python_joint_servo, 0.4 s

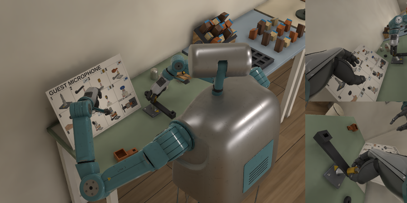R joints 47 31 -38 102 64 -73 -54, 523 -113 86, 34 0 -94, 0 100 0, 20, tips 16 30 124, 24 65 125, 6 65 124. L joints 42 52 -10 117 82 -66 0, 512 223 273, 21 -39 -90, -73 55 -41, 43, tips 15 -17 124, 24 -76 125, 6 -75 125. Torso joints 269. Base. Camera -507 873 1379, 53 -50 -68, -69 -72 0
right.servo_j([0.818, 0.535, -0.663, 1.781, 1.118, -1.283, -0.939])
right.gripper.move(0.020)
right.move_thumb(0.016, 0.030, 0.124)
right.move_index(0.024, 0.065, 0.125)
right.move_middle(0.006, 0.065, 0.124)
left.servo_j([0.728, 0.905, -0.177, 2.037, 1.428, -1.156, 0.001])
left.gripper.move(0.043)
left.move_thumb(0.015, -0.017, 0.124)
left.move_index(0.024, -0.076, 0.125)
left.move_middle(0.006, -0.075, 0.125)
torso.move(0.269)
base.move(0.000, 0.000, 0.000)

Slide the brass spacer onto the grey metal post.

right.servo_j([0.818, 0.535, -0.663, 1.780, 1.118, -1.282, -0.940])
right.gripper.move(0.026)
right.move_thumb(0.015, 0.027, 0.124)
right.move_index(0.024, 0.069, 0.125)
right.move_middle(0.006, 0.069, 0.125)
left.servo_j([0.729, 0.905, -0.178, 2.036, 1.428, -1.156, 0.001])
left.gripper.move(0.044)
left.move_index(0.024, -0.076, 0.126)
left.move_middle(0.006, -0.076, 0.125)
